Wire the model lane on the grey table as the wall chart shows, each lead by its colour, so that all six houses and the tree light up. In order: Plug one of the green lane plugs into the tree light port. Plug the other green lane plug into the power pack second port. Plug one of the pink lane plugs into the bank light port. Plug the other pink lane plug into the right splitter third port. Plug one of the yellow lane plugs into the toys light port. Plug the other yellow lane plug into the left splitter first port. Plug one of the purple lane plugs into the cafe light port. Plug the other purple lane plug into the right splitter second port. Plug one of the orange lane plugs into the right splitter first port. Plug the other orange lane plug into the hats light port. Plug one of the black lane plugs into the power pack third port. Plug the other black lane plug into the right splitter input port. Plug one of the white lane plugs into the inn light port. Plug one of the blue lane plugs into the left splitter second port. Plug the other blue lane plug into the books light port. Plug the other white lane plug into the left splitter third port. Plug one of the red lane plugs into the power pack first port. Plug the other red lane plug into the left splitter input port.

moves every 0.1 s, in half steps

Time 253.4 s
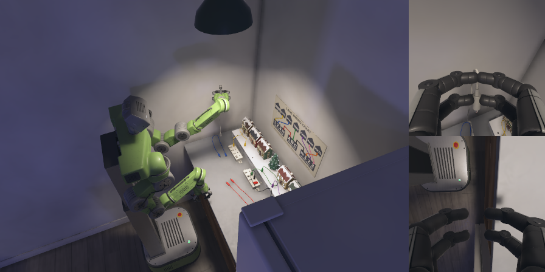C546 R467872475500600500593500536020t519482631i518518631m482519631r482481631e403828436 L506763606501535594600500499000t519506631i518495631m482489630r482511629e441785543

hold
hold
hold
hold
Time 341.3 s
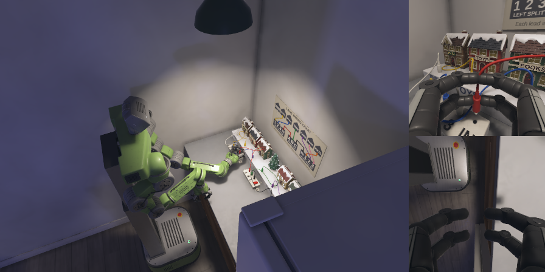C546 R467872475500600500593500536020t519482631i518518631m482519631r482481631e403827436 L539859567563504577577500437000t518505629i518496629m482489629r482511629e425840532

hold
hold
hold
hold
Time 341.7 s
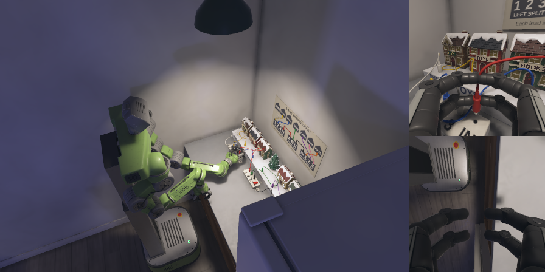C546 R467872475500600500593500536020t519482631i518518631m482519631r482481631e403827436 L539859567563504577577500437000t518505629i518496629m482489629r482511629e425840532

L489502493499500498500
L483508487498500497500
L487516489498500497500
L495518496
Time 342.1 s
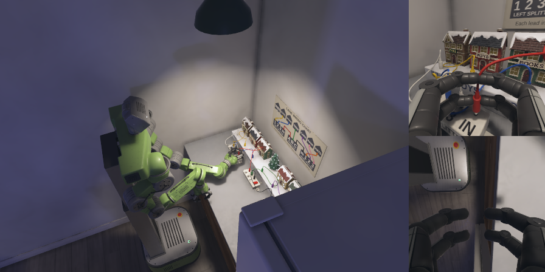C546 R467872475500600500593500536020t519482631i518518631m482519631r482481631e403827436 L537861565563504577577498437000t518505629i518496629m482489629r482511629e423841532

L501514506
L506506510
L506502510
L505498509
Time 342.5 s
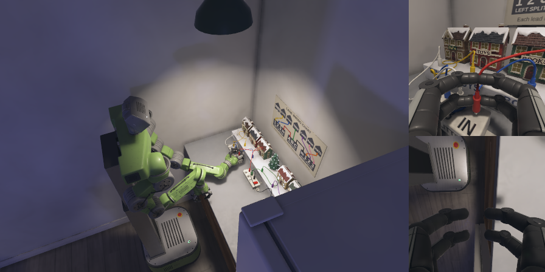C546 R467872475500600500593500536020t519482631i518518631m482519631r482481631e403827436 L538863566563504577577498437000t518505629i518496629m482489629r482511629e425841532

L502498503
L498502501
L498510501
L498516501
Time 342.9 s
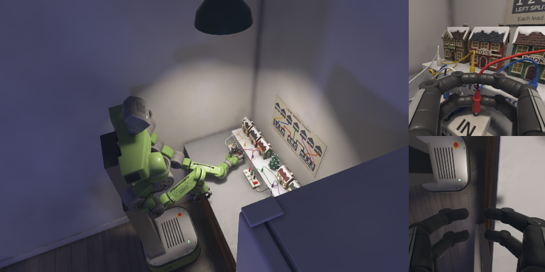C546 R467872475500600500593500536020t519482631i518518631m482519631r482481631e403827436 L538864567563504577577498437000t518505629i518496629m482489629r482511629e426841532

L497520499
L496526500497500502500
L496534500494500506500
L497540502492500507500
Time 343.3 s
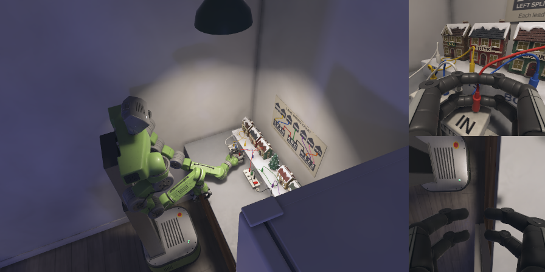C546 R467871475501600500593499536020t519482631i518518631m482519631r482481631e403827436 L538866567563504577577498437000t518505629i518496629m482489629r482511629e427840532

L497536502494500506500
L496534500495500507500m500527480
hold
L496530500
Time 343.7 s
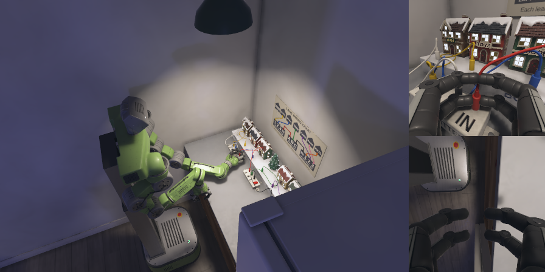C546 R466871475501600500593499536020t519482631i518518631m482519631r482481631e403827436 L539868567563509577577498437000t518505629i518496629m482489629r482511629e427840532

L494518501
L494506501
L496504500m500527480
hold
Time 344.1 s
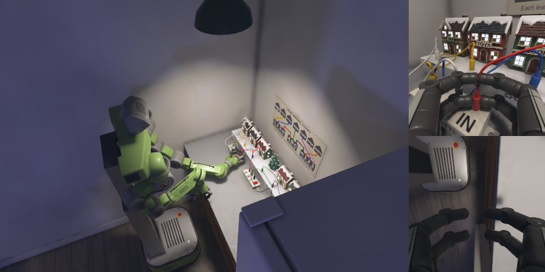C546 R467872475500600500593500535020t519482631i518518631m482519631r482481631e403827436 L539867567563510577577498437000t518505629i518496629m482489629r482511629e426841532

hold
hold
hold
L497502499
L498500501t500487490i500521483m500523484r500477484
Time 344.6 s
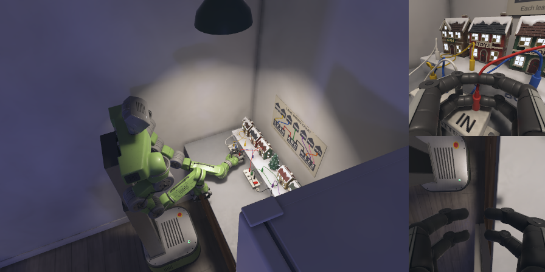C546 R467872475500600500593500536020t519482631i518518631m482519631r482481631e403827436 L539867567563510577577498437000t518505629i518496629m482489629r482511629e426840532

Lt500499497i500506494m500510494r500490494
L497498499t500510501i500490501m500496501r500504501
L490492492t500512502i500485502m500493502r500508502
L483480482t500512502i500483503m500492501r500508501
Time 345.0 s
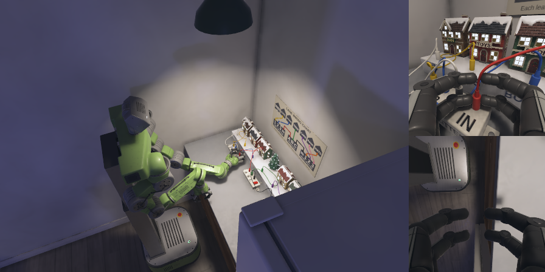C546 R467872475500600500593500536020t519482631i518518631m482519631r482481631e403827436 L538867566563510577577499437009t518514630i518489629m482486630r482514630e425841532

L475458473498496501500t500506501i500491502
L472436468497492502500t500501500i500497500m500498500r500502500
L471420466492488507500i500501500
L471416466488482512500m500501500r500499500
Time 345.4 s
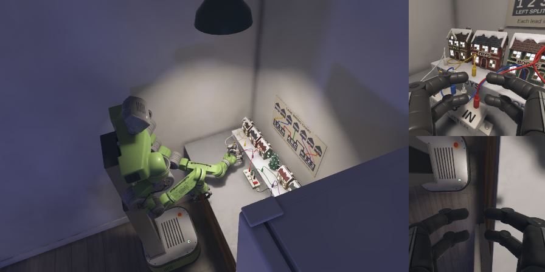C546 R467872475500600500593500536020t519482631i518518631m482519631r482481631e403827436 L533855560559514579580499440023t518519630i518481631m482481631r482520630e421839530

L472422468482476513500
L473434470479472515500
L477454476481474511500
L484472484486482508500
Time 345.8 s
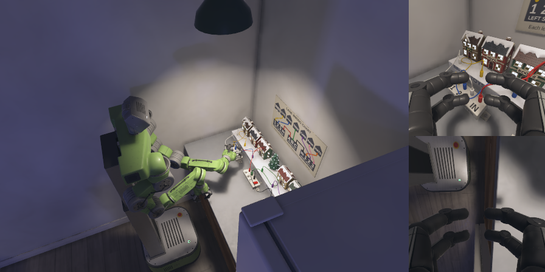C546 R467872475500600500593500536020t519482631i518518631m482519631r482481631e403827436 L527843554545529585588500453021t518519630i518481631m482481631r482519630e427832525

L491486493493490504500
hold
hold
hold
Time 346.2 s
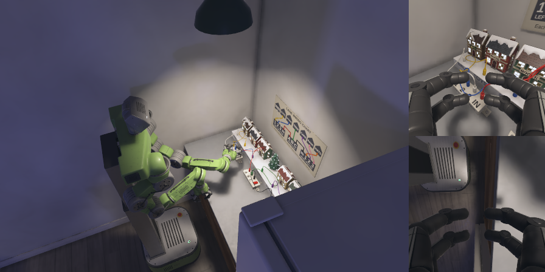C546 R467872475500600500593500536020t519482631i518518631m482519631r482481631e403827436 L526841553539533586591500459021t518519630i518481631m482481631r482519630e429830524

L489498502494506501500t500506500i500494500m500494500r500506500
L479496503489516504500t500511500i500488500m500488500r500512500
L464494505481526511500t500514504i500484505m500484505r500516505
L447492508473536518500t500513509i500482512m500482512r500515511
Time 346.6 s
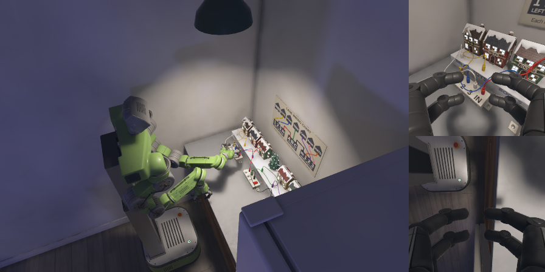C546 R467872475500600500593500536020t519482631i518518631m482519631r482481631e403827436 L522840553546542578586500449042t518529632i518471632m482471632r482529632e422832527

L429494509466540525500t500513514i500486514m500486514r500514514
L416500510463536531500t500509511i500491510m500491510r500510511
L405510507460526535500
L397520507460514539500r500501502
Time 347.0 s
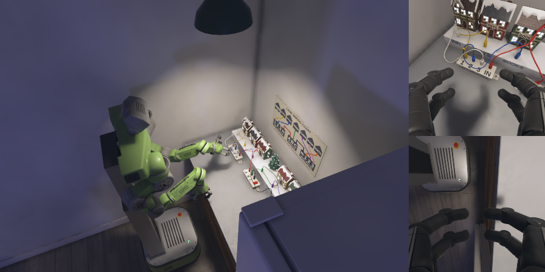C546 R467872476500600500593500536020t519482631i518518631m482519631r482481631e403827436 L505841554552570550570499428071t518543646i518456646m482456646r482545646e405833536

L393528507463502540500
L391532508464490537500t500502500
L388536507466482536500
L385538509466476534500t500501500
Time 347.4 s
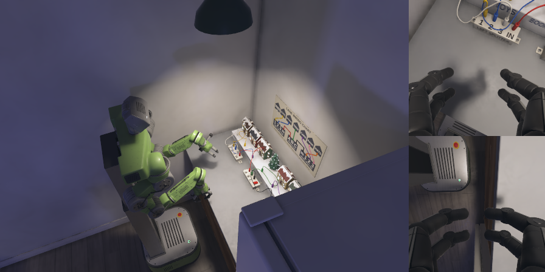C546 R467872475500600500593500536020t519482631i518518631m482519631r482481631e403827436 L481848555530591529572499431072t518544647i518456647m482456647r482544647e395828539

L385538509469474530500
L382538509470474527500e439488499
L384540508472474523500e432494491
L388546507474474520500e430496483
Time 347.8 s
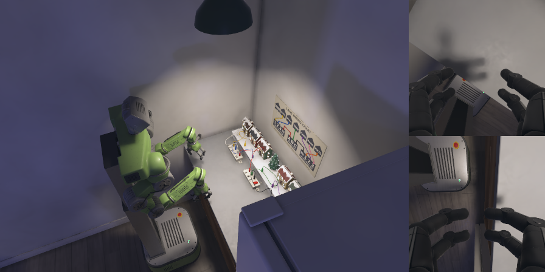C546 R467872475500600500593500536020t519482631i518518631m482519631r482481631e403827436 L456856556510599511583498445072t518544646i518456647m482456647r482544647e381826539

Re500498500 L402556507480476517500e437510479
Re500496500 L421564504485480514500e447520477
L451558503491484508500
L478542501496490505500
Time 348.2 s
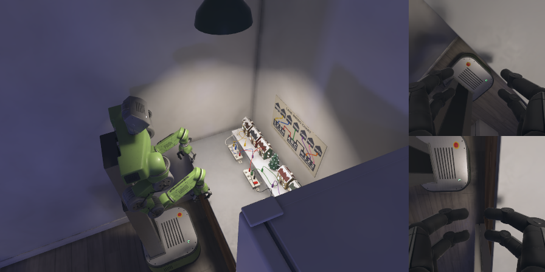C546 R467871475500600500593500536020t519482631i518518631m482519631r482481631e403826436 L440868556501600500590499457072t518544646i518456647m482456647r482544647e369830534

L493524500
hold
hold
hold
hold
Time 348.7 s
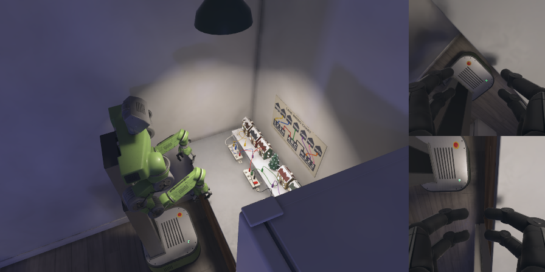C546 R467872475501600500593500536020t519482631i518518631m482519631r482481631e403826436 L439871556500600499591500459072t518544646i518456647m482456647r482544647e369831534

hold
hold
L502500499
hold
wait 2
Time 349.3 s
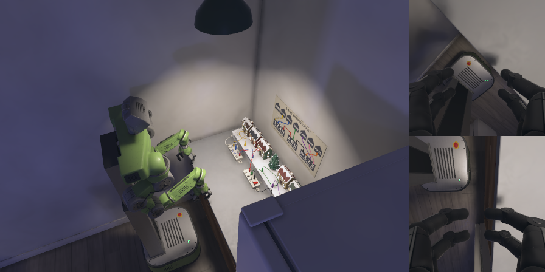C546 R467872475501600500593500536020t519482631i518518631m482519631r482481631e403826436 L439871556500600499591500459072t518544646i518456647m482456647r482544647e369831534

hold
hold
hold
hold
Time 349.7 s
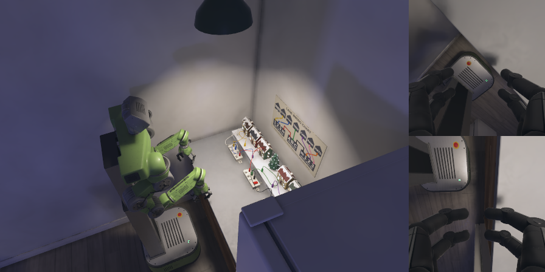C546 R467872475501600500593500536020t519482631i518518631m482519631r482481631e403826436 L439871556500600499591500459072t518544646i518456647m482456647r482544647e369831534

hold
hold
hold
hold
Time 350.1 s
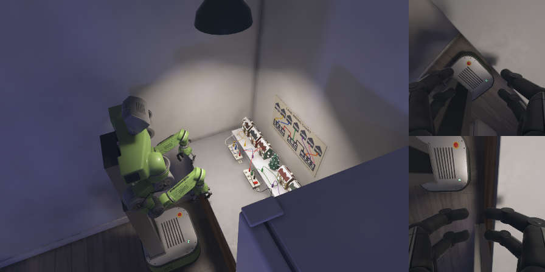C546 R467872475501600500593500536020t519482631i518518631m482519631r482481631e403826436 L439871556500600499591500459072t518544646i518456647m482456647r482544647e369831534

done
